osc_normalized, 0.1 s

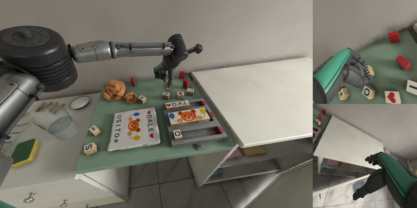R 354 -408 312, 0 0 -100, 100 0 0, 96, tips 15 -12 123, 21 106 124, 4 106 125, -13 107 122, -28 104 102. L 687 113 49, 0 0 -100, -78 -62 0, 14, tips 15 -26 124, 16 -65 125, 7 -44 69, -10 -40 61, -21 -39 56. Base. Head 15 28. Camera 213 23 375, 68 22 -70, 24 -97 -7

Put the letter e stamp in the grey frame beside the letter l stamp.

[0.000, 0.000, 0.000, 0.000, 0.000, 0.000, -1.00, 0.000, 0.000, 0.000, 0.000, 0.000, 0.000, 0.000, 0.000, 0.000, 0.000, 0.000, 0.000, 0.000, 0.000, 0.000, -0.102, -0.125, 0.043, 0.000, -0.001, -0.077, 1.00, 0.000, 0.000, 0.000, 0.000, 0.000, 0.000, 0.000, 0.000, -0.006, 0.000, 0.000, 0.000, -0.002, 0.000, -0.007, 0.000, 0.000, 0.000, 0.000, 0.000]
